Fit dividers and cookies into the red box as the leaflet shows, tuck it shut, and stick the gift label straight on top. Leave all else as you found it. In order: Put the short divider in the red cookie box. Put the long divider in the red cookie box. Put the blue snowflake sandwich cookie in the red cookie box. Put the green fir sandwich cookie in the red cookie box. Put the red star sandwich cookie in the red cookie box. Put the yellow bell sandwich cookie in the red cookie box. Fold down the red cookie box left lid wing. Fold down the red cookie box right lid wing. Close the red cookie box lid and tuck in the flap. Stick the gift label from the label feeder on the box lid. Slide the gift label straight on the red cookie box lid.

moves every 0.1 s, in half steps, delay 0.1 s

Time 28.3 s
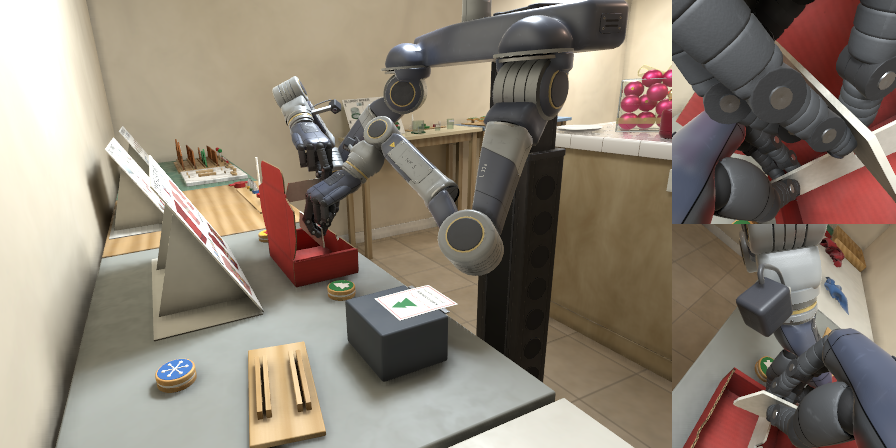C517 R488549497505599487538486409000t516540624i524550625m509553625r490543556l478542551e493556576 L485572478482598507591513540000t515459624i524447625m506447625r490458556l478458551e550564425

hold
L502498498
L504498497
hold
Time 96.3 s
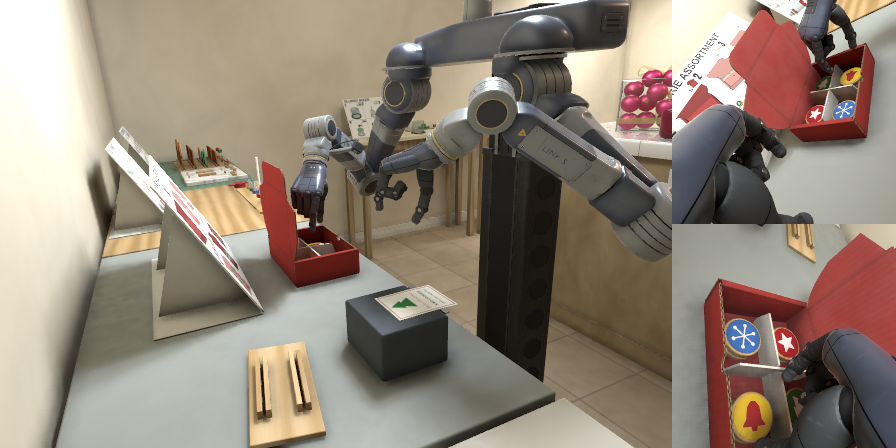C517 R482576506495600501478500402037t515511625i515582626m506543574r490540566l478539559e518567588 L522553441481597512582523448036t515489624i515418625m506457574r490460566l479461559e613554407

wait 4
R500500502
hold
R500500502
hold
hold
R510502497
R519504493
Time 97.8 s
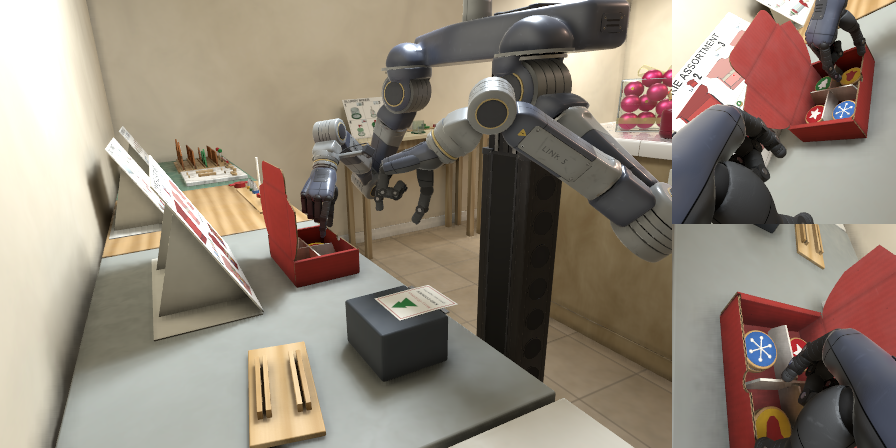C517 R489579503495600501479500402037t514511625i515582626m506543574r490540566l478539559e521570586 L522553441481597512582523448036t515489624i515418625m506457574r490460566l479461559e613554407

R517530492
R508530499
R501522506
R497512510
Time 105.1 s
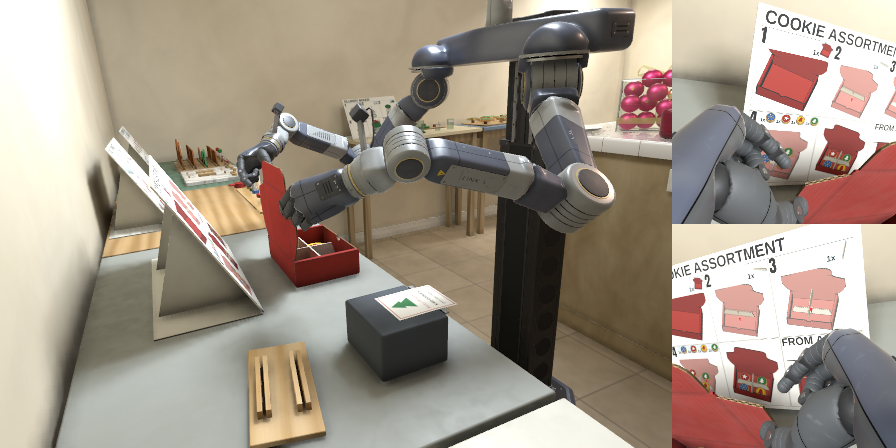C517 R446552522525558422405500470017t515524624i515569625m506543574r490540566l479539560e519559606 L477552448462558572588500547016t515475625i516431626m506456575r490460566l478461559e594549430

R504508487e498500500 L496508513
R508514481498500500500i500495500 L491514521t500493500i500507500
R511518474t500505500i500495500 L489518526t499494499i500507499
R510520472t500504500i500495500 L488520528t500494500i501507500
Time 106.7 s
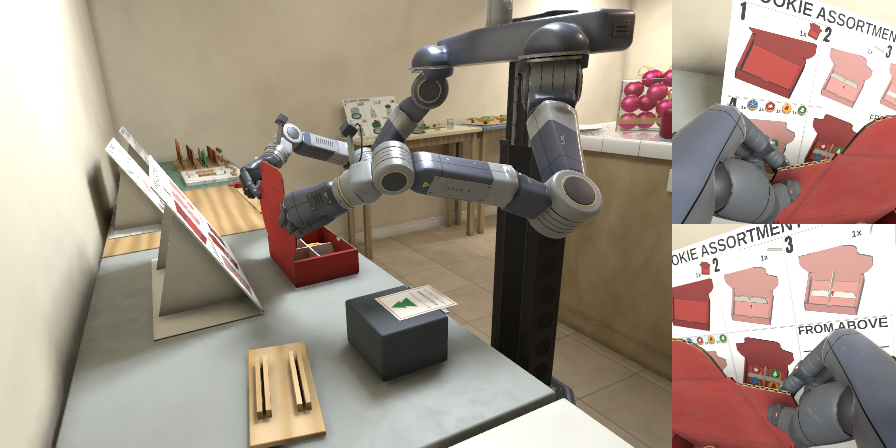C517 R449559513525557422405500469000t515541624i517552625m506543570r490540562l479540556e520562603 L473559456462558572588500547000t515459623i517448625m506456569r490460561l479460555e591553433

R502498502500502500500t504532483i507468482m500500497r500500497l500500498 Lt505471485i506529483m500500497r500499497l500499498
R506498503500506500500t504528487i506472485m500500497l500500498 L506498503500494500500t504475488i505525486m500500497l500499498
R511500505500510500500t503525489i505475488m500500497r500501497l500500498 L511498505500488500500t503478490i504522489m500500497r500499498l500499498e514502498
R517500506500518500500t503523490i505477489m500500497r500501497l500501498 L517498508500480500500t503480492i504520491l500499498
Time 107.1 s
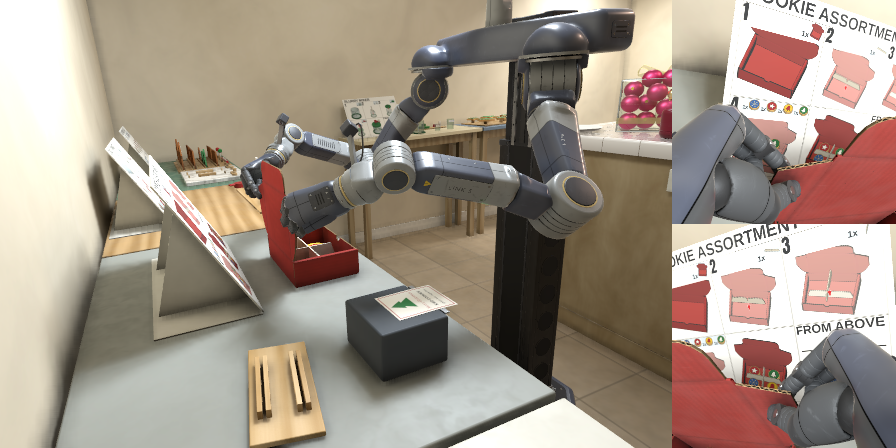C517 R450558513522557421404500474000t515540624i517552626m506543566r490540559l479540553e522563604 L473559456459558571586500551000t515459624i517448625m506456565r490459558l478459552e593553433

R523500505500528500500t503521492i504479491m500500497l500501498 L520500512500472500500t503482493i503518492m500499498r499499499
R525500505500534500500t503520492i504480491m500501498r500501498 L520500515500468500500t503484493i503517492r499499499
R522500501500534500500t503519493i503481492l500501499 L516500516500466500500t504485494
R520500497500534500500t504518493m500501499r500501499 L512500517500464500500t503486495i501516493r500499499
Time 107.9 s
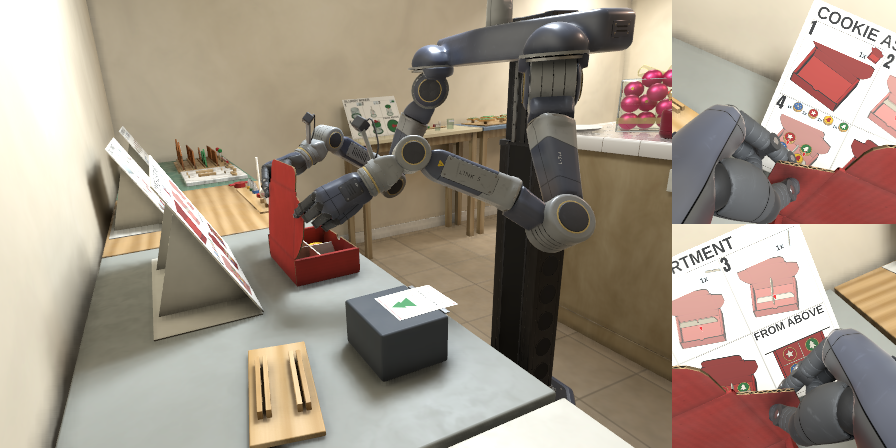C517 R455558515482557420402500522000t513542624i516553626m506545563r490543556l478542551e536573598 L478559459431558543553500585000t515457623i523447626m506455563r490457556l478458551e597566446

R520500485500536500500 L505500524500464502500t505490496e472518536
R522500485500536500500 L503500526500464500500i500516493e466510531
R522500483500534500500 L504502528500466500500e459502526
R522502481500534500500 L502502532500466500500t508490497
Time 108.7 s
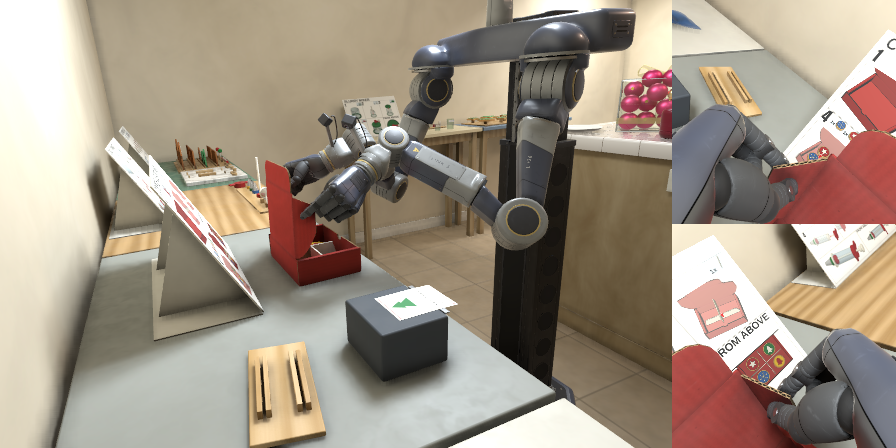C517 R460559512445557439425500567000t516542624i516555627m506545563r490543556l478542551e536574585 L480558465418557504505500600000t514457623i516445626m506455563r490457556l478458551e583569458

R528510486500502500500 L510512529500498500500
R533516492498498502500t501513495 L518518526498500502500t504489496
R536522497499496504500 L525524523499502504500
R536530499499496504500 L527530523497504504500
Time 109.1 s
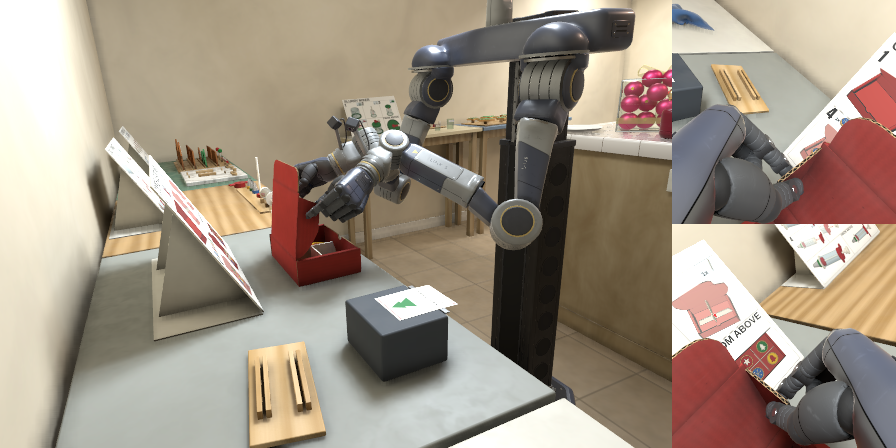C517 R465560512441555441429498570000t517542624i516556627m506545563r490543556l478542551e538575584 L483560469416555499500501600000t518459624i516445626m506455563r490457556l478458551e583570461

R536536499497496506500 L525536521497504504500e547522520
R534540498497494506500 L523540519497504506500t501488495e552522523
R530542496497494506500t500513495i504478491 L520544517497504506500e557522531
R526546497497496506500 L517548518497504506500e558522539
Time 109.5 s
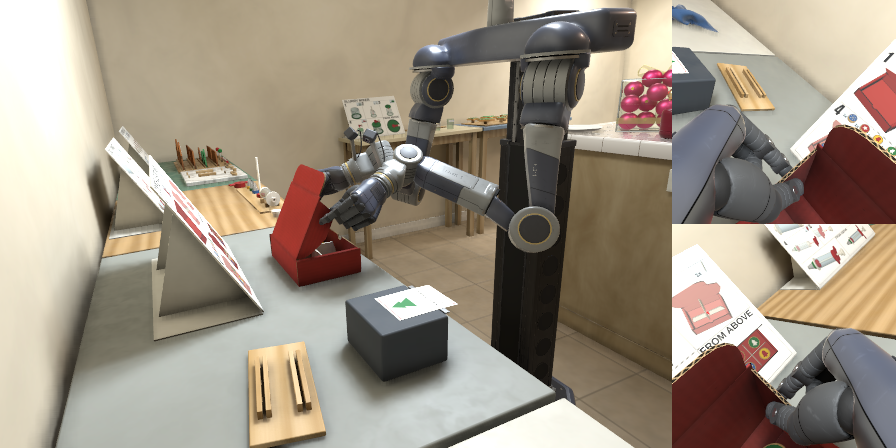C517 R471565514437549440429495570000t517542624i516556627m506545563r490543556l478542551e551579588 L489565472413549498500505600000t518460624i516446625m506455563r490457556l478458551e594575466

R524546495495496509500 L514548516497504508500e559520547
R522544497495496509500 L514546516497502506500e558516555
R520540497497494506500 L512540515497502506500e553512568
R516532496499494504500 L508532513499504504500
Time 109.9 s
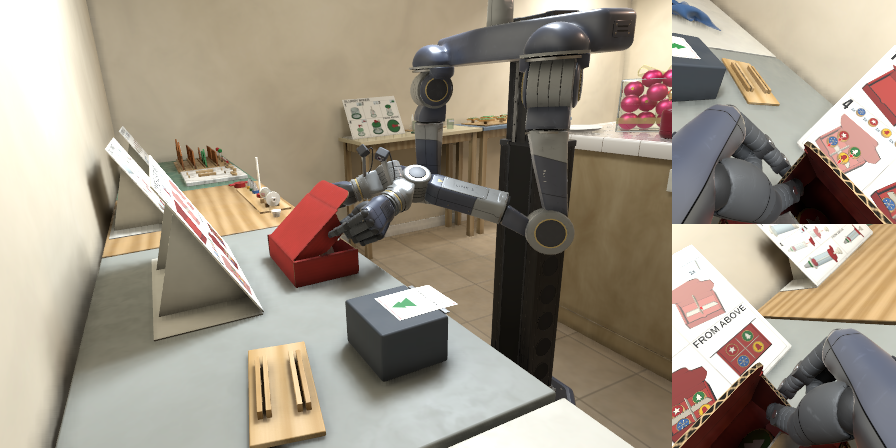C517 R475573515433542438429492570000t516541624i516555627m506545563r490543556l478542551e566581590 L493573473409542496499508600000t518460624i516446625m506455563r490457556l478458551e607580476

R511524494 L504524512500504502500t500488496
L501516510500504500500
R507508491500496498500
hold
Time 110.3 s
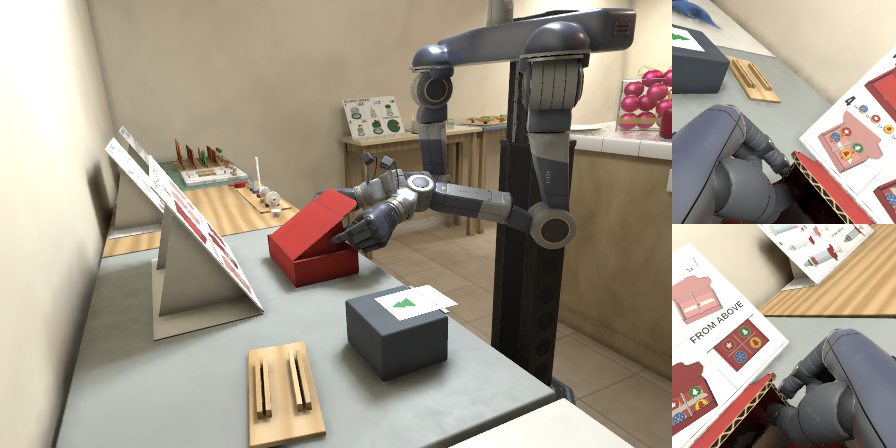C517 R476577516433540437429491570000t516541624i516555627m506545563r490543556l478542551e572581591 L494576474408539496500509600000t518460624i516446625m506455563r490457556l478458551e614581489

hold
hold
Rt500510496i503484494
Rt500504499i501494498 Lt499488496i503517493
Rt500499500i500501500
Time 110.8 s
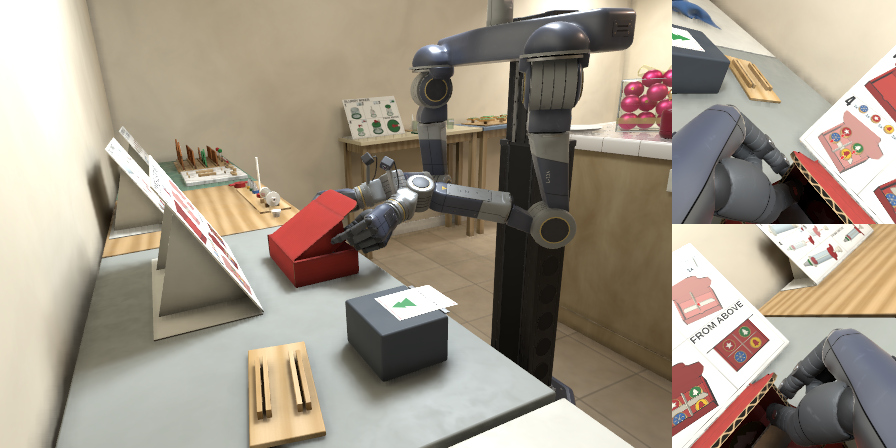C517 R476577516433539437429491570000t516540624i516556627m506545563r490543556l478542551e572581591 L494576474408539496500509600000t518460624i516446625m506455563r490457556l478458551e614581489

R505504493t500498500i500502500
Rt500496500i500502500
Rt500495500i500502499
Rt500488500i499509498m500499505r500498504l501498503
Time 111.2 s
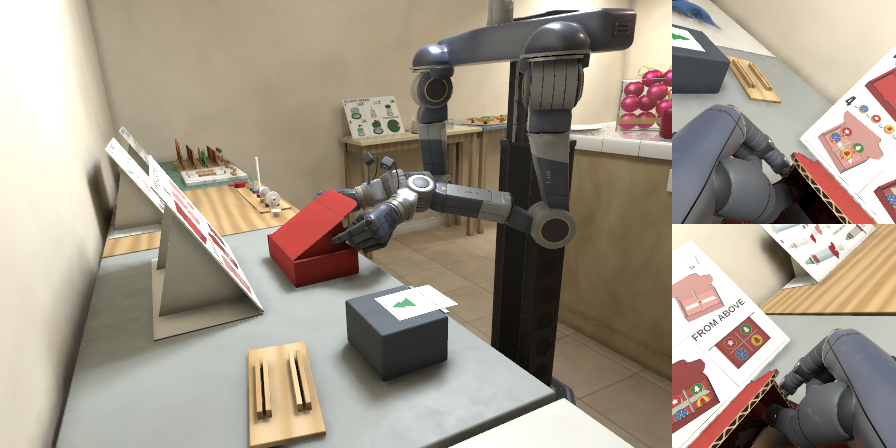C517 R477577515434540437428491569000t516538624i516561627m506545563r490543556l478542551e572581591 L494576474408539496500509600000t517460624i516446625m506455563r490457556l478458551e614581489

Rt499482500i499517497m500499504r500499503l500499503
Rt499485500i499517496m500499508r500498507l501498505 Lt498488496
Ri500512497r500500504l500499503
Ri500501501m500500506
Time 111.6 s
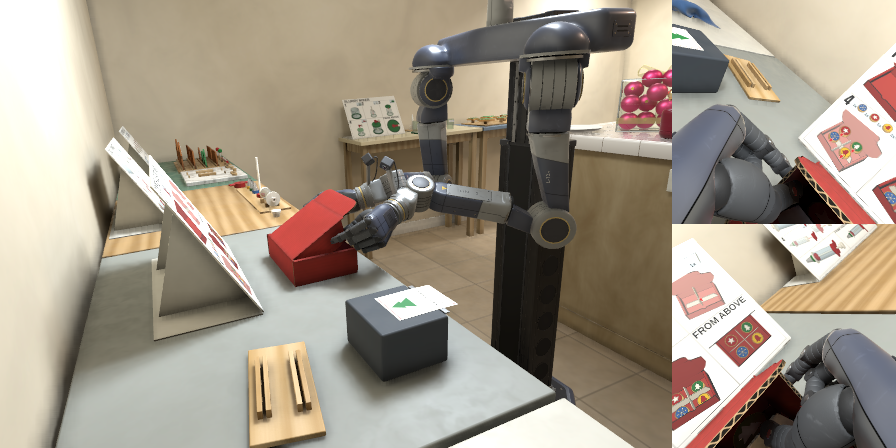C517 R477577515434540436428492569024t515521624i515578623m506543569r490541561l478540555e572581591 L494576474408539497500509600000t517461624i516447625m506455563r490457556l478458551e614581489

Ri500496502r500500502l500500502
R502498502i500494502r500500502
R504496503m500501503r500500502
R511492507r500500502l501500502
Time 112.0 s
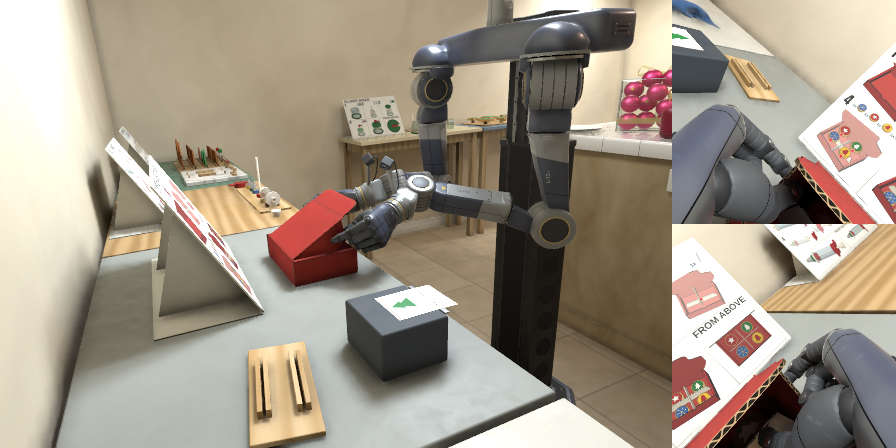C517 R477577515434540436428492569025t515519624i515576625m506543573r490541564l478540558e572581591 L494576474408539497500509600000t516461624i516447625m506455563r490457556l478458551e614581489

R522484511m500500501
R533478518r500499501
R534474532
R528472543
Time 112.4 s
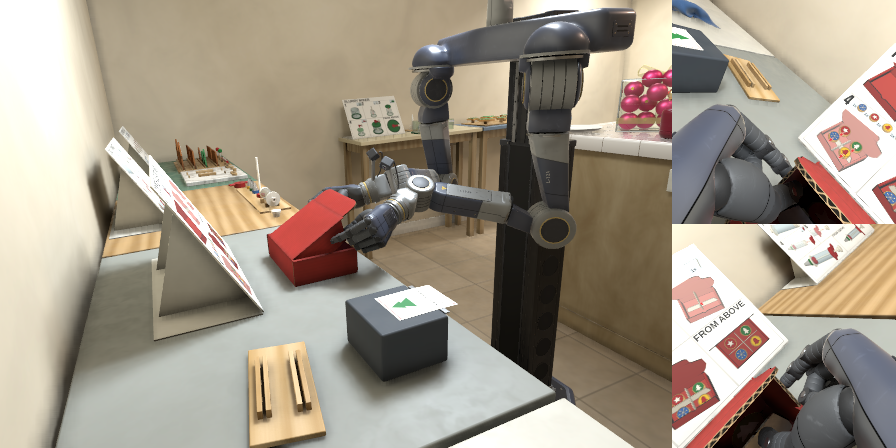C517 R481574517434540436428492569025t515519624i515575625m506544575r490541566l479539559e578580591 L494576474408539497500509600000t516461624i517447625m506455563r490457556l478458551e614581489

R513472551502496500500
R498474549506492499500 Lt498487495i503517493
R488470532512486498500
R481466513516478496500
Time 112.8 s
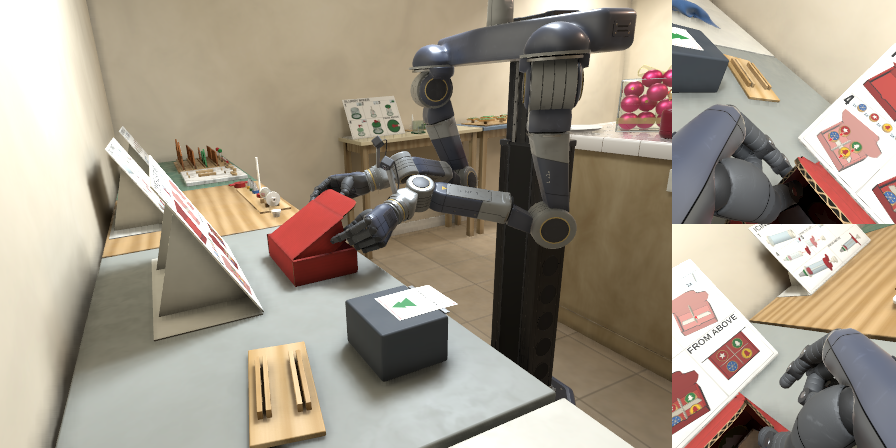C517 R484568528438543435425490565025t515519624i515574625m506544575r490540566l479539559e591577591 L494576474408539497500509600000t516461624i517447625m506455563r490457556l478458551e614581489

R476462501518472496500
R475460493520470497500
R476462489522470495500
R480464488522470495500
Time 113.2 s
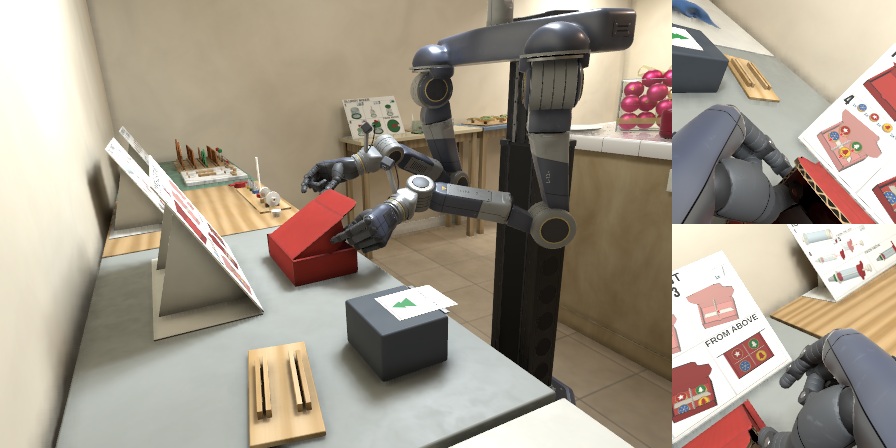C517 R479560527453554430413485546025t515519624i515574625m506544575r490540566l479539559e577580590 L494576474408539497500509600000t516461624i517447625m506455563r490457556l478458551e614581489

R483468482522470495500
R489476475522470495500
R494486467522470495500
R497494460522470495500
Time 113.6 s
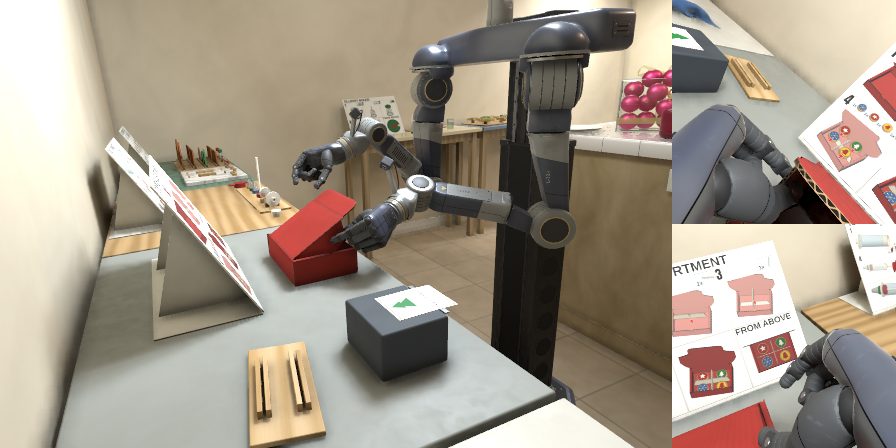C517 R476555523469566431405482526025t515519624i515574625m506544575r490540566l479539560e562581589 L494576474408539497500509600000t516461624i517447625m506455563r490457556l478458551e614581489

R500496458520470495500
R500496458520470495500
R500496456520472495500e421474496
R500496456522472497500
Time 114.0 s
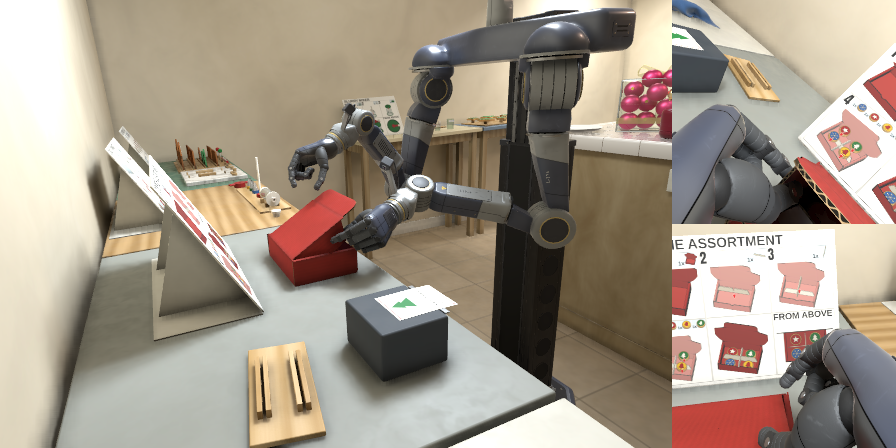C517 R476554514487577437401484501025t515519624i515574625m506544575r490540566l479539560e545577587 L494576474408539497500509600000t516461624i517447625m506455563r490457556l478458551e614581489

R498498458522470497500
R500496456520470495500 Lt497487495
R500496458518472496500
R499496462518476496500
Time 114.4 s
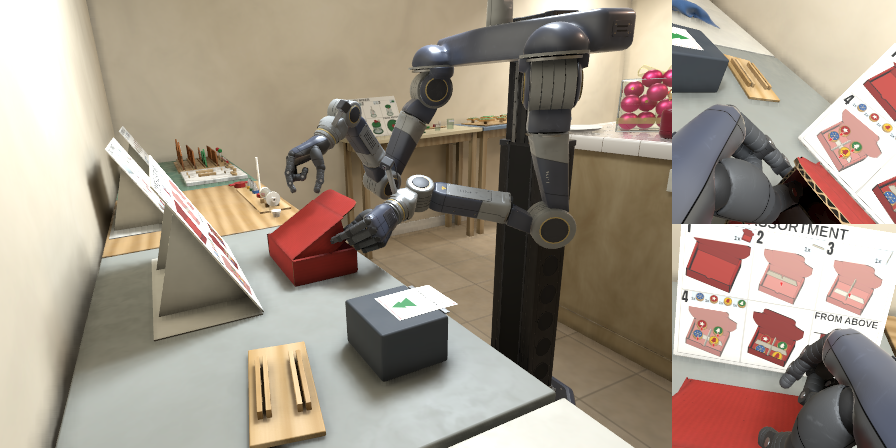C517 R477554505502586450403489476025t515519624i515574625m506544575r490540566l479539559e528570585 L494576474408539497500509600000t516461624i517447625m506455563r490457556l478458551e614581489

R500498472514482496500
R502498482508488499500
R503498494504494499500
hold
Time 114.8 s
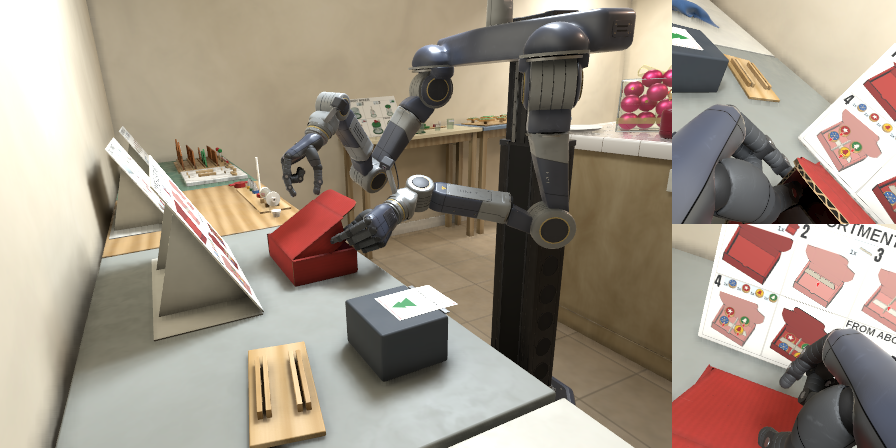C517 R477554499511591460408495462025t515519624i515574625m506544575r490540566l479539560e520563581 L494576474408539497500509600000t516461624i517447625m506455563r490457556l478458551e614581489

hold
hold
Rt500497501i501505501m499500504r500500501
Rt500487502i501515502m499502519r500497512l501498505
Rt500477501i502521501m498522542r498512541l501500525
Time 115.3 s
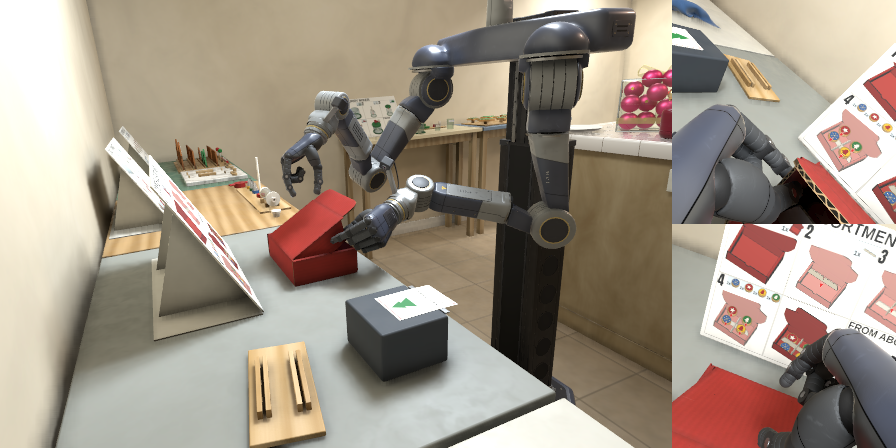C517 R477554498512591461408495461028t515517625i515577626m506543577r490540566l479539560e520563581 L494576474408539497500509600000t516461624i517447625m506455563r490457556l478458551e614581489

Rt500474498i503521499m498555545r496543554l497523545
Rt500481496i505516497m498553529r497568540l491556540
Rt500490497i504510497m500536508l492559519
Rm500518500r502523500l496543497
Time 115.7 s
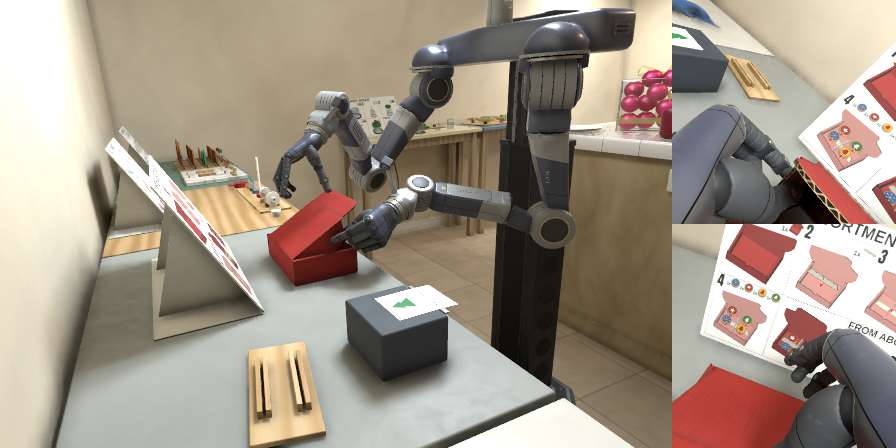C517 R477554498512591461408495461092t515490624i519602625m504594626r486590624l473575610e520563581 L494576474408539497500509600000t516461624i517447625m506455563r490457556l478458551e614581489

Rr501508498l501515495
Rl501507496
hold
Rr500502500
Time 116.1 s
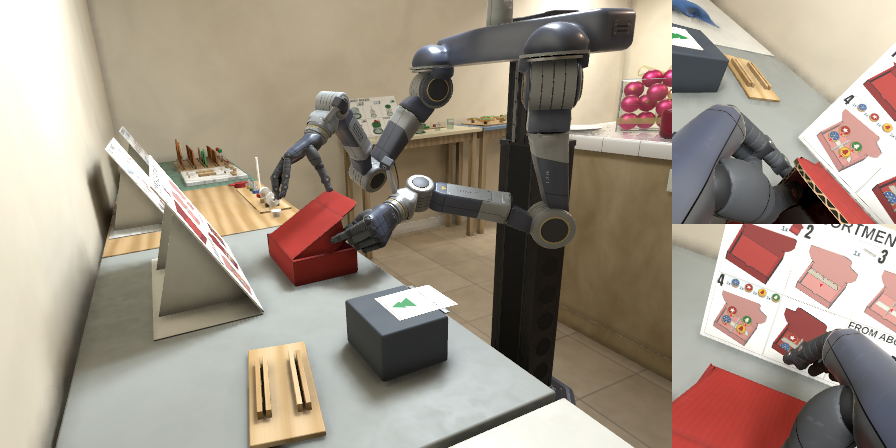C517 R477554498512591461408495461096t515488623i521602626m504606626r488606622l472602603e520563581 L494576474408539497500509600000t516461624i517447625m506455563r490457556l478458551e614581489

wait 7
Lt496487495
hold
hold
hold
L501506504
hold
hold
hold
hold
R504502499 Lt497490497i502513495
R506506501 L503504504t499497499i501505499
R508508501 L507502505t500501500i500499500
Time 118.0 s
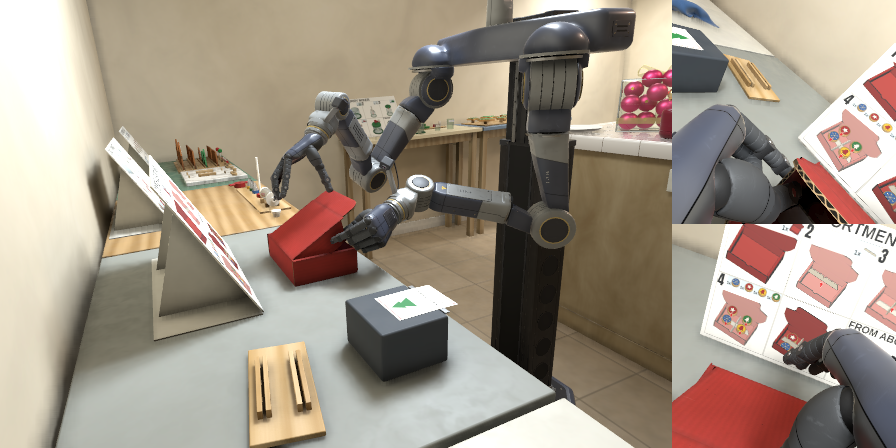C517 R477555498512591460408495461096t515488623i521602625m504606626r488607622l472604602e520563581 L494576474408539497500509600000t515461624i516447625m506455563r490457556l478458551e614581489

R510508503 L511498509t500502500i500498500
R508506503500502502500 L524488513t500503499i500497499
L538478511t500504500i500496500
R504500501500500500500 L549472502t500512500i499487499m500502503r500502504l500502504
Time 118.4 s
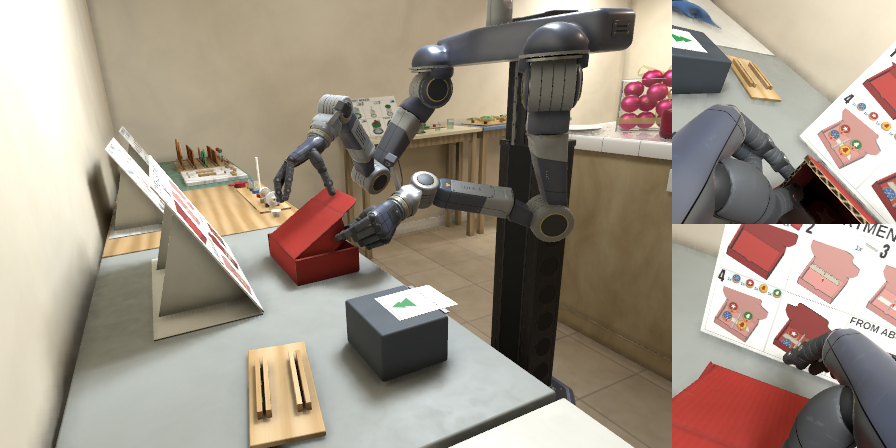C517 R478556499511591460408494462096t515488623i521602625m504606626r488607622l472604602e522565581 L497575476409540498501508600000t516464624i516444625m506455563r490457556l478458551e618580499

L551474489t500516500i499482500m500501507r500501504l500501503
Rt500499500 L545480474496504499500m500501505r500502507l501502506
L534486465492508499500t499507500m500500506
L514490470488516498500m500500505r500500504l500500503
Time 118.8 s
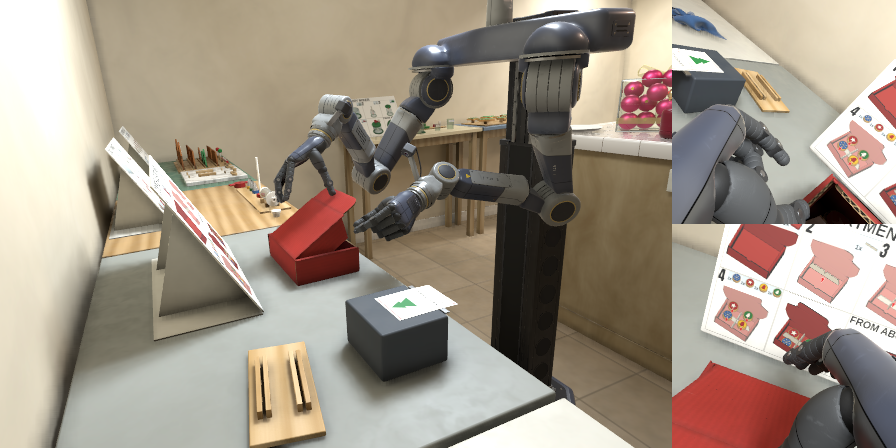C517 R478556499511591460408495462096t515488623i521602625m504606626r488607622l472604602e522565581 L508569472409541500505511599023t515480624i515426625m506457569r490460563l479461557e629574514

L495494478481522496500m500500505r500500502l500500502
L482496486477526495500r500500502l500500502
R504502499 L478498489477526493500r500500502
R506506501 L479498491477526495500
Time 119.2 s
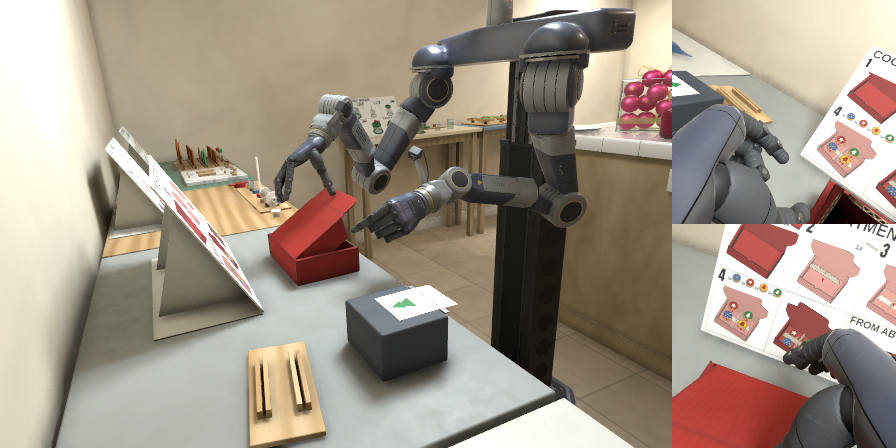C517 R478556499511591460408495462096t515488623i521602625m504606626r488607622l472604602e522565581 L505569469411545509521524595024t515481624i515425625m506457574r490460565l478461559e629575510

R508510503 L479498491477528495500r500500501
R511514505t501499500 L479498491475528495500
R511516505 L477496491475528495500
R511518505 L477498491477526493500
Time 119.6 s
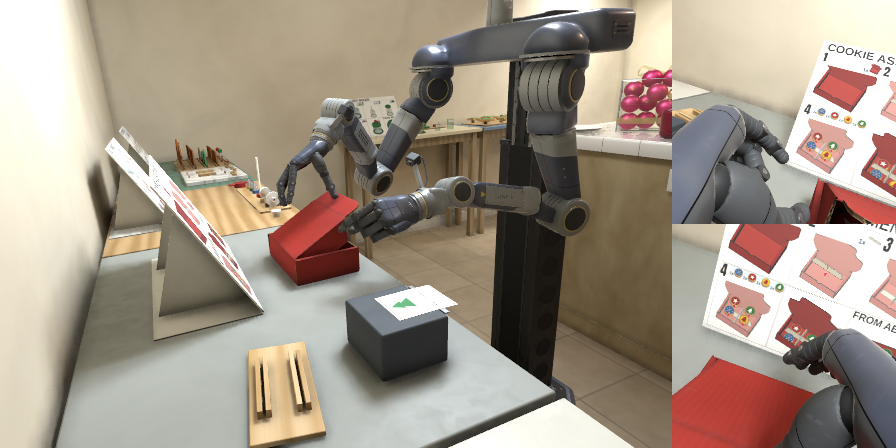C517 R480559499511591461408495462096t515488623i521602625m504606626r488607622l472604602e524566582 L500569467416551518541539583024t515481624i515425625m506457574r490460566l478461559e626578501

R513520504 L477496493477528493500
R513520504 L477498495475528495500
R513518504 L476496499475528495500
R511520505t500499499 L476496501477528493500
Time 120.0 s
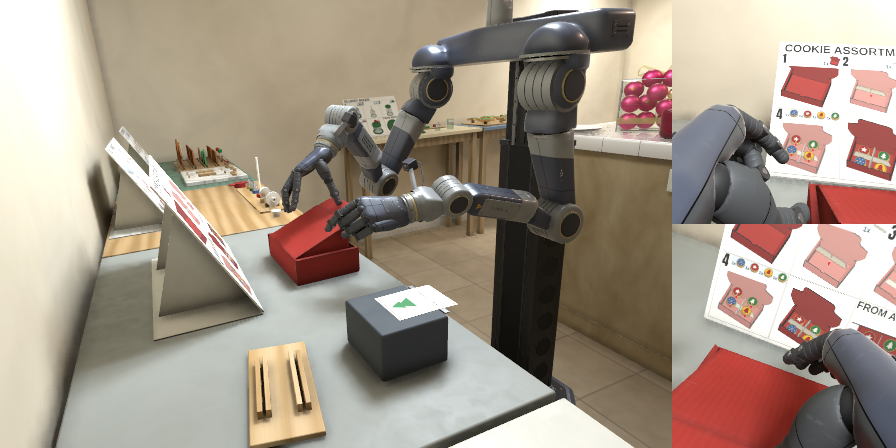C517 R482564500511591461408495462096t516488623i521602625m504606626r488607622l472604602e529570584 L494569465424559526560551561024t515481624i515425625m506457574r490460566l478461559e617580493

R510520503 L476496503477528495500
R508520503t500499499 L476496501475528495500
R508522503 L476498501475528495500
R508522503 L476498501475528495500
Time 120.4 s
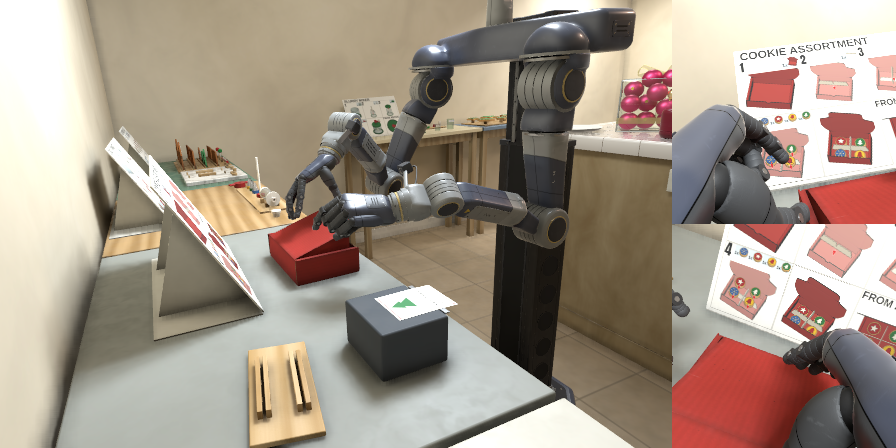C517 R484568501511591461408495462096t516487622i521602625m504606626r488607622l472604602e532572585 L489569466431566530572557540024t515481624i515425625m506457574r490460566l478461559e609581490

R508520503t500501500 L474496501477526493500
R506520503t500502501 L474496501477526493500
R506522503t500503501 L476498501475528495500
R506522503t500504501 L476498503475528495500
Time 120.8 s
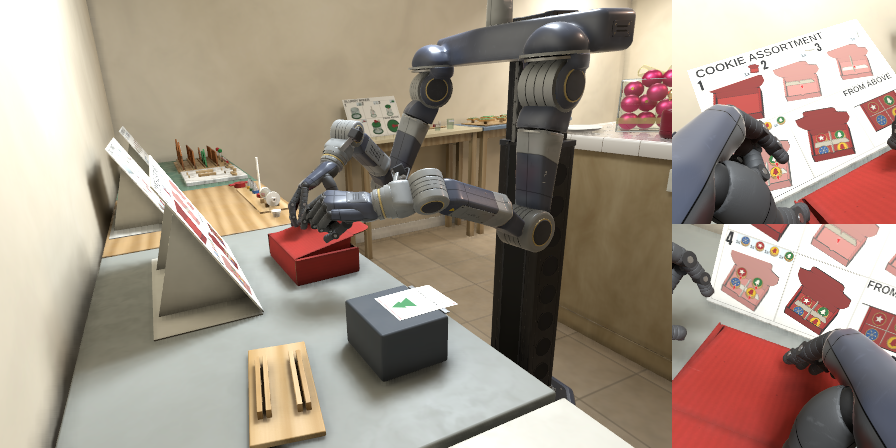C517 R485572501511591461408495462096t516488622i521602625m504606626r488607622l472604602e536574586 L483569466441575530580558514024t515481624i515425625m506457574r490460566l478461559e598580484

R506520501t500504501 L474496503477526493500
R502514502 L474496503477526493500
R502510502t499502500 L476498503477528495500
L476498503477528495500
